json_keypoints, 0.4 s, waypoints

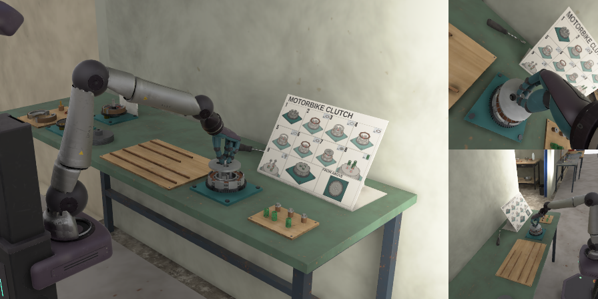R 572 -119 101, 0 0 -100, 100 0 0, 4, tips 15 38 124, 24 57 125, 6 58 125, -10 42 56, -22 41 51. Base. Camera -635 -1314 787, 66 66 -36, 70 -71 0
{"arm": {"points": [572.1, -119.5, 221.1, 560.1, -119.0, 101.1, 584.3, -119.0, 101.1], "thumb": [15.4, 38.2, 124.3], "index": [23.7, 56.5, 125.0], "middle": [6.0, 58.4, 125.3], "ring": [-10.2, 42.2, 56.1], "little": [-21.8, 41.5, 51.1]}, "base": [0.0, 0.0, 0.000]}

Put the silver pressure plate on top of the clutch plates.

{"arm": {"points": [571.5, -127.1, 219.6, 561.5, -126.8, 99.6, 581.5, -126.8, 99.6], "thumb": [16.7, 57.5, 116.3], "index": [21.6, 47.2, 121.3], "middle": [5.4, 48.4, 121.2], "ring": [-10.0, 41.6, 56.2], "little": [-21.1, 40.7, 51.9]}, "base": [-0.1, 0.0, 0.000]}
